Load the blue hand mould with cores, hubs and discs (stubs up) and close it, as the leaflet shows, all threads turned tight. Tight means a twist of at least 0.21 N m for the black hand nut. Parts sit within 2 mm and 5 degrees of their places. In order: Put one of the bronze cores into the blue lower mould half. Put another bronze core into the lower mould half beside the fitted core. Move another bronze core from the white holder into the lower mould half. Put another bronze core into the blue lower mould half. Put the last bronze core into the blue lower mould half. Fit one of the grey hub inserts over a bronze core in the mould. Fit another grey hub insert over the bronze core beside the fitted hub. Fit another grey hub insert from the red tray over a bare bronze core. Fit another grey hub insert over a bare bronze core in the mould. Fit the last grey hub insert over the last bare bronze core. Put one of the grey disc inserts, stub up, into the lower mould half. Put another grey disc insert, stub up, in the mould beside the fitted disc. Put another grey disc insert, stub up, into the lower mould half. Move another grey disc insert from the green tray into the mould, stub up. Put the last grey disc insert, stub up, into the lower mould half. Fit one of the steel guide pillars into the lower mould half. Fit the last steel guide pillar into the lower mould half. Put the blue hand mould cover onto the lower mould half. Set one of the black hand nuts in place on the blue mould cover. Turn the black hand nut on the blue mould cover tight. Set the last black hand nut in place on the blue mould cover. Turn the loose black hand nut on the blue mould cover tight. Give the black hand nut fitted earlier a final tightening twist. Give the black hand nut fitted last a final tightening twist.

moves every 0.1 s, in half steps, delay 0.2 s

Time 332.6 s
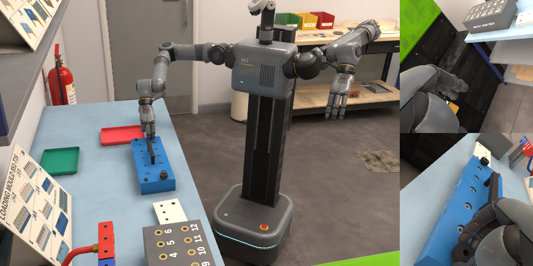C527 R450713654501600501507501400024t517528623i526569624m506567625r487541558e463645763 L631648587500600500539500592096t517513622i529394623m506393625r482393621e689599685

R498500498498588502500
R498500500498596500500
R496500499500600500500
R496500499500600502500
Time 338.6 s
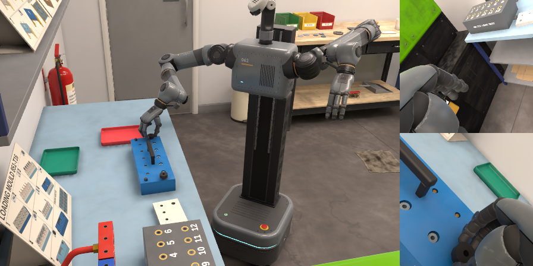C527 R451713654501600500408501461024t518527623i525568624m506567625r487542556e464663755 L631648587500600500539500592096t517513622i529394623m506393625r482393621e689599685

R498500502502512500500
R495500505 L497498504
R497500504 L500498502
R500500500500500500500
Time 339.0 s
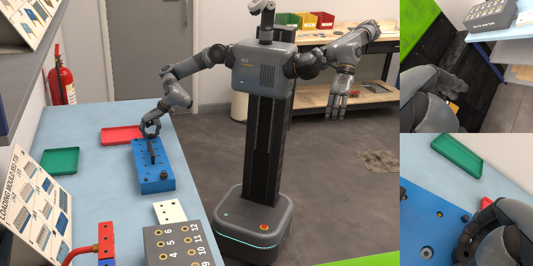C527 R451713653500600500400500498024t517527623i525568624m506567624r486543556e466672745 L631649587500600500539500592096t517513622i529394623m506393625r482393621e689599685

hold
hold
hold
R497500504502498500500t500509498i500498499m500497499
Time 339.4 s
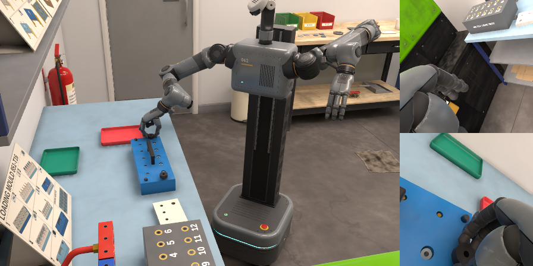C527 R451713653500600499400500499024t516527623i525568624m506567625r486543556e466672744 L631649587500600500539500592096t517513622i529394623m506393625r482393621e689599685

R495500505502494500500t500503500i500499500m500499500
R495502505500488498500t500499500i500501500m500501500
R497502504500478498500t500499500i500502500m500502500
R497502504502448500500t500499500i500502500m500503500
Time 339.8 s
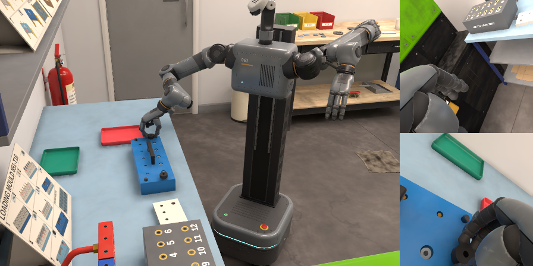C527 R450713653500600500400500496026t517525623i525568624m506567625r486543556e466671745 L631649587500600500539500592096t517513622i529394623m506393625r482393621e689599685

R498500502500416500500i500502500
R500498502500400500500i500501500e494416576
R502498500500398500500t499501499i500499500
R502500498500398498500i500499500
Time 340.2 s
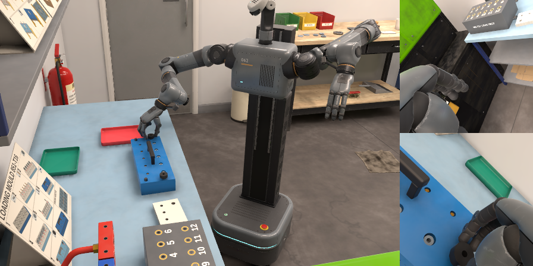C527 R450714654500600501412500452031t517523624i526570624m506570625r486543556e465664755 L630648587500600500539500592096t517513622i529394623m506393625r482393621e689599685

R502500498500398498500 L500500500
R500498498498410500500e494412497 Le500500500
R498496500498424500500 L502500500
R496496501498430500500
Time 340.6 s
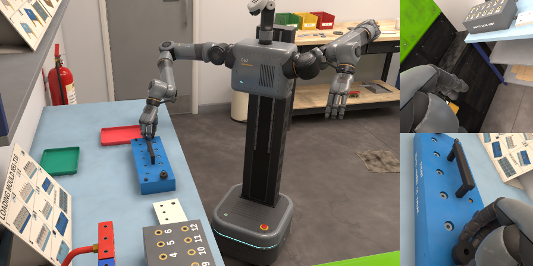C527 R450714654500600502469502405030t516524623i526571624m506570625r486543556e464645764 L630648587500600500539500592096t517513622i529394623m506393625r482393621e689599685

R496496501498432500500 L498500500
R500498500500430498500i500498500
R500498500500424498500
R500498500500412500500
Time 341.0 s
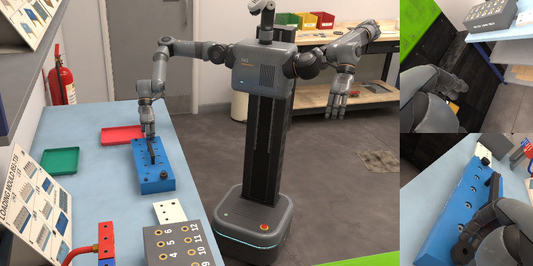C527 R450714654500600501522501402030t516524623i526571625m506570625r486543556e462638761 L631648587500600500539500592096t517513622i529394623m506393625r482393621e689599685

R500500500500402500500
R500500500500400500500i500497499
R500500502502400500500
R500500502502400502500e496512404
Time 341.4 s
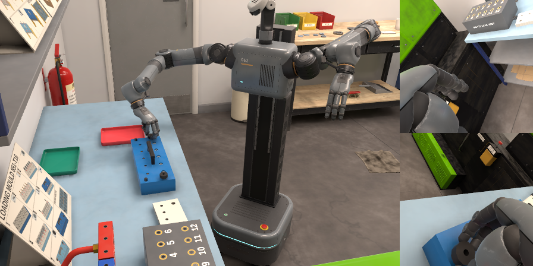C527 R450714654501600499579499438030t516524623i526570625m506570625r486543556e460652750 L630648587500600500539500592096t517513622i529394623m506393625r482393621e689599685

R500500500502416502500
R498498500502454502500
Ri500501500
hold
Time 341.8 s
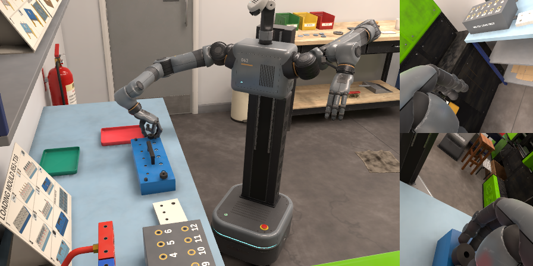C527 R450713654501600499600499500029t516524623i526569624m506570625r486543556e460657731 L630649587500600500539500592096t517513622i529394623m506393625r482393621e689599685

hold
R500502502502504500500t501502501i500497501m500495500r500497510
R500502500502506500500t501503501
R500500500500506502500m500500499
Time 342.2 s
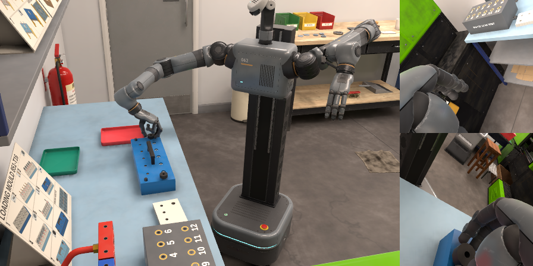C527 R450713654501600500600499502030t516524623i526570624m506570625r486543556e460657729 L630648587500600500539500592096t517513622i529394623m506393625r482393621e689599685

R500500502500506502500t500501500i500499500m500498499r500500503
R498500502500512500500t500505499i500497499m500496499
R498500500500524500500t501510497i500495498m500493498r500500497
R500500500498554500500t501513497i499493498m500492498
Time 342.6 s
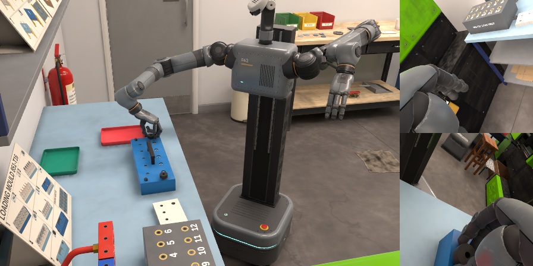C527 R450713654500600500600500496027t517525624i525568625m506569625r487540566e460657731 L630648587500600500539500592096t517513622i529394623m506393625r482393621e689599685

R500500500498582500500t501511497m500492497
R498498500498596500500m500492498r500500497e501460590
R496500499498600500500
R496500499498598500500r500500497
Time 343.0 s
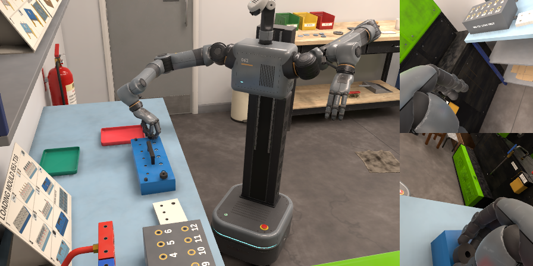C527 R450714654500600501587500452024t517527623i525567624m506568625r487540563e459655741 L630648587500600500539500592096t517513622i529394623m506393625r482393621e689599685

R496500499500594502500r500500497
R494500499500584502500
R494500501498574500500
R494500501498568500500r500501498
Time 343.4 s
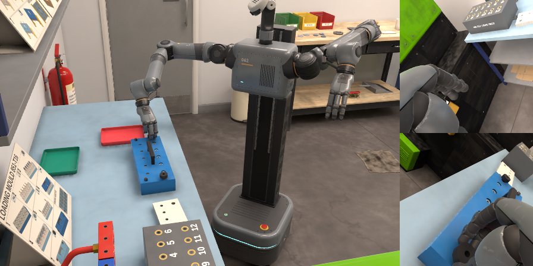C527 R451714654500600502534502406024t518527623i525567625m506568625r487540559e461642757 L631648587500600500539500592096t517513622i529394623m506393625r482393621e689599685

R496500501498566502500e507492516
R496500501498566502500
R496500501498566502500t499511497r500501499
R496500501500578502500
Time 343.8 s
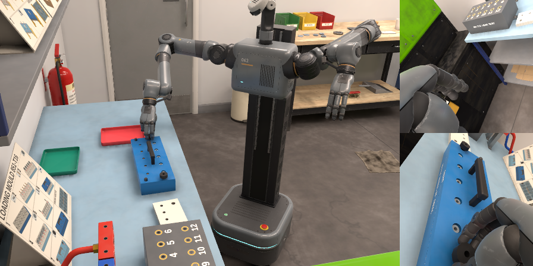C527 R451714654500600501483501402024t518527623i525567625m506568625r487541557e463635762 L631649587500600500539500592096t517513622i529394623m506393625r482393621e689599685

R496500501500594500500
R494500501500600502500
R493500503500600502500
R493500503500600502500
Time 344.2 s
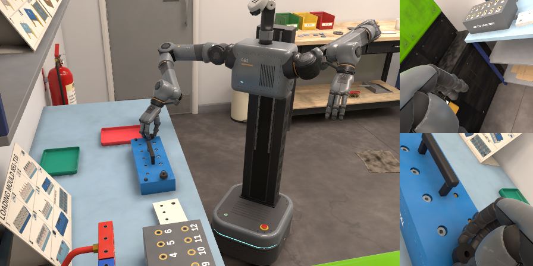C527 R451714653501600500428501431024t517527623i525567625m506568625r487542557e463647762 L631649587500600500539500592096t517513622i529394623m506393625r482393621e689599685

R495500505502596502500e505572420
R497500504502562500500
R500500502502524500500t502514497m500497499r500501500
hold
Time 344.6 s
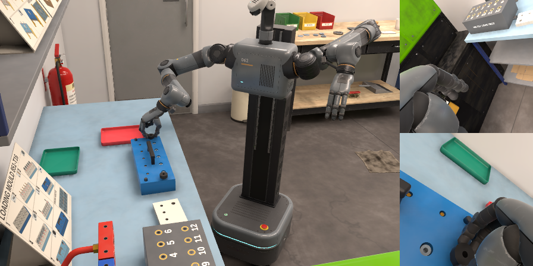C527 R450713653500600500400500494024t514526623i525566624m506565624r487542557e463666748 L630648587500600500539500592096t517513622i529394623m506393625r482393621e689599685

hold
R500500502500500500500t505513497
hold
hold
hold
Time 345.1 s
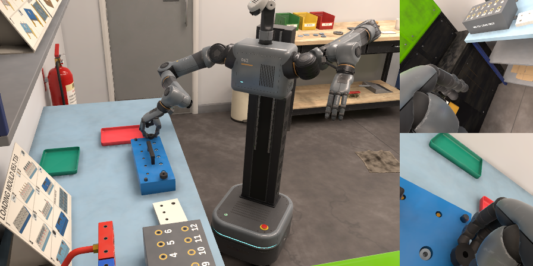C527 R450713653500600500400500499024t514526623i525566624m506566624r486543557e464668745 L630648587500600500539500592096t517513622i529394623m506393625r482393621e689599685

hold
Rt506514497
hold
R500500500
hold
R500500500500496500500t503507499i500497499m500498499
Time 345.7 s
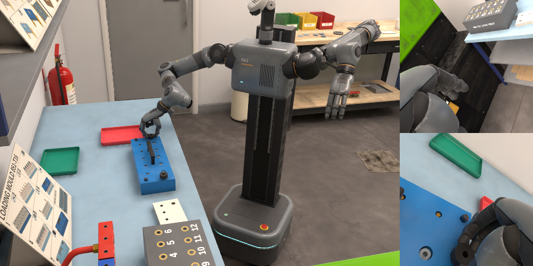C527 R450713653500600500400500499024t515526623i525567624m506566624r486543557e464668745 L630648587500600500539500592096t517513622i529394623m506393625r482393621e689599685

R498500502500486500500t499500500i500499500m500499500
R498500502500464500500t500499500i500501500m500501500
R498500502502434500500t500499500i500502500m500502500
R500500502502414500500t500499500i500503500m500503500
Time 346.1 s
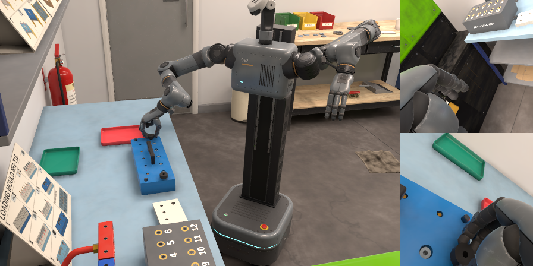C527 R450714653500600500400500494025t515525623i525567624m506566624r486543557e464667746 L630648587500600500539500592096t517513622i529394623m506393625r482393621e689599685

R500500502500408500500t500499500m500503500e498414565
R502498500498428500500t500498500
R502498498498464500500t500499500
Rm500502500r500500501
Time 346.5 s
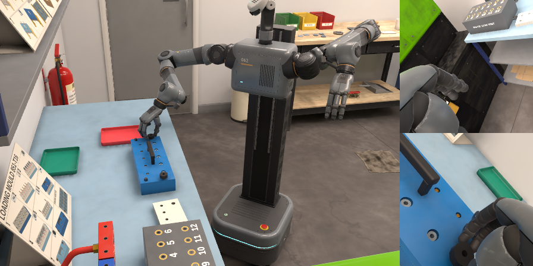C527 R450714654500600501420500440030t515523623i526570625m506568624r486543557e463653759 L630648587500600500539500592096t517513622i529394623m506393625r482393621e689599685

Rt501500500r500499503
Rr500498506
Rt502506500i500495500m500495500r500498509
Rt502505500m500495500
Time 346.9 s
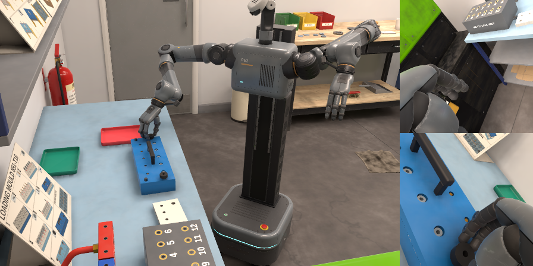C527 R450714654500600500430500428032t515522623i526570625m506571624r486543558e463649761 L630648587500600500539500592096t517513622i529394623m506393625r482393621e689599685

Rt501505500i500495500m500495500
Rt501499500i500500499m500495500
Rt501501500i500498500m500499500
Rt502515496i499491498m500494497r500500499
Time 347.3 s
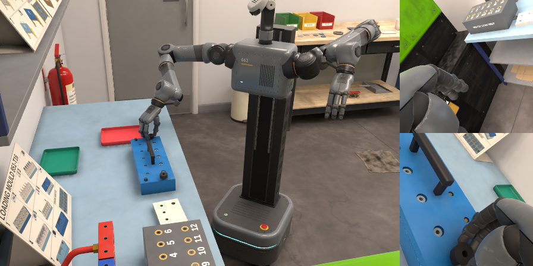C527 R450714654500600500430500428027t516524624i525568625m506566625r487541567e463649761 L630648587500600500539500592096t517513622i529394623m506393625r482393621e689599685

Rt503529491i499485496m500489495r500500497
hold
R500498500500504500500i499485496m500489496r500500497
R500498500500512500500r500500497
R500500500500520500500
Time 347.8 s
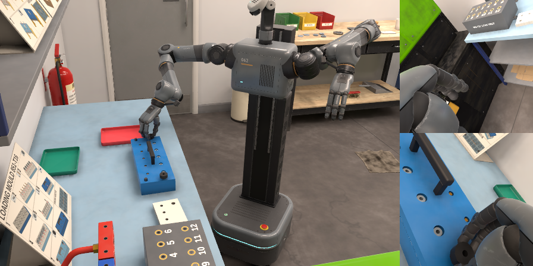C527 R450714654500600500430500429023t515526623i525567625m506564624r487541564e463649761 L630648587500600500539500592096t517513622i529394623m506393625r482393621e689599685

R500500500500522500500t505530489i499483494m500488494r500500497
R500500500500520500500t507533487i499482493m500486493r500500497
R498500500500520500500t508536485i498480493m500484493
R498498502500522500500r500501497
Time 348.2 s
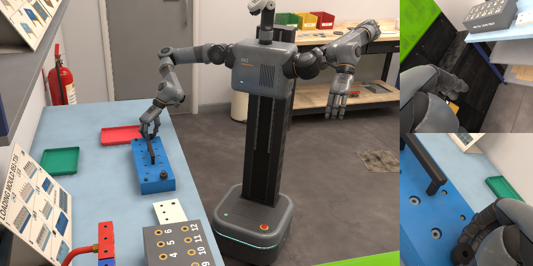C527 R450714654500600500421500439023t513526623i525566625m506565624r487541561e463652760 L631648587500600500539500592096t517513622i529394623m506393625r482393621e689599685

R498498502500522500500t509536485i498481494
R498500502502522500500
R498500502500522500500t510536485r500501499
R498500502500518500500
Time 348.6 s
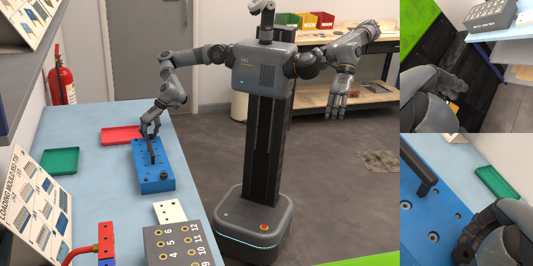C527 R450714653500600500412500452022t513527623i525565625m506565624r487542557e463656757 L631648587500600500539500592096t517513622i529394623m506393625r482393621e689599685

R498500502500512500500
R498500502500508500500
R498500502500508500500
R498500502502508500500t511536485i498481493
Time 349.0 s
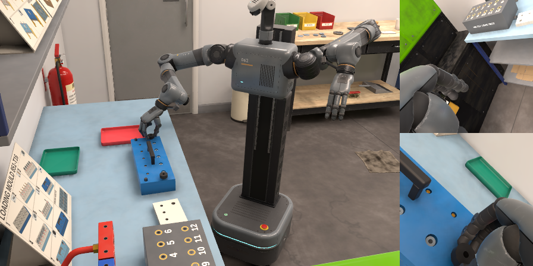C527 R450714653500600500408500462022t513527623i525565625m506565624r486542557e463660754 L631648587500600500539500592096t517513622i529394623m506393625r482393621e689599685

R498500502502508500500
R497500504500508500500
R497500504500510500500t512537484
R498500502500510500500
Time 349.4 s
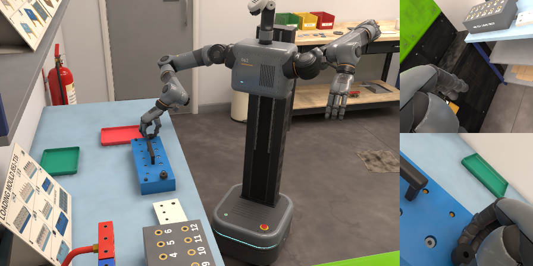C527 R450714653500600500406500466022t513527623i525565625m506565624r486542557e463661753 L631649587500600500539500592096t517513622i529394623m506393625r482393621e689599685

R498500502500508500500
R497500504500508500500
R497500504500508500500
R498500502500508500500
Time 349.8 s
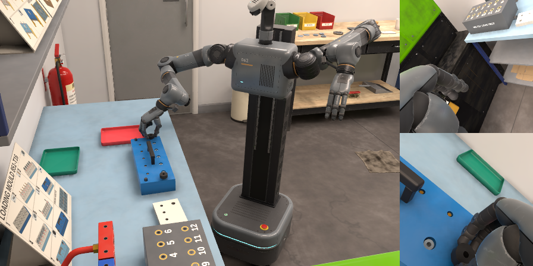C527 R450714653500600500404500471022t514527623i525565625m506565624r486542557e463662752 L631648587500600500539500592096t517513622i529394623m506393625r482393621e689599685

R498500502500510500500
R497500504500510498500
R497500504500508500500
R500500500500500500500
